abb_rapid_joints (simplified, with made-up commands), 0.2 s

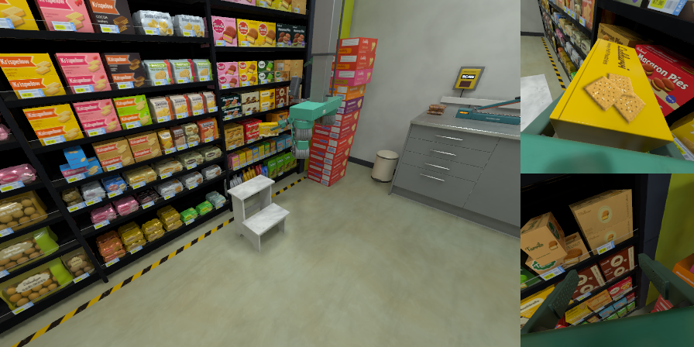R joints 49 78 73 32 138 150 -61, 342 -512 1415, 82 -46 -35, -49 -87 0, 104. L joints -54 4 53 70 53 134 5, 459 -9 892, 71 62 -34, 66 -75 -1, 83. Torso joints 12. Base. Camera -673 1633 1484, 54 -69 -48, -80 -60 -3
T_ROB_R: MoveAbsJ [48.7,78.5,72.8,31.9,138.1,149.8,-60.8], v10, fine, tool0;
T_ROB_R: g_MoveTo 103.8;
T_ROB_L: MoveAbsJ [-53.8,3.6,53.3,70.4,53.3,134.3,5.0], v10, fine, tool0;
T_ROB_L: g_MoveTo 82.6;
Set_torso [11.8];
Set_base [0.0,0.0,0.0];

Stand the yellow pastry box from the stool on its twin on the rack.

T_ROB_R: MoveAbsJ [48.7,78.5,72.8,31.8,138.2,149.9,-60.8], v10, fine, tool0;
T_ROB_L: MoveAbsJ [-56.3,11.0,51.3,65.7,57.9,130.0,6.6], v300, fine, tool0;
T_ROB_L: g_MoveTo 78.0;
Set_base [0.1,0.1,0.0];
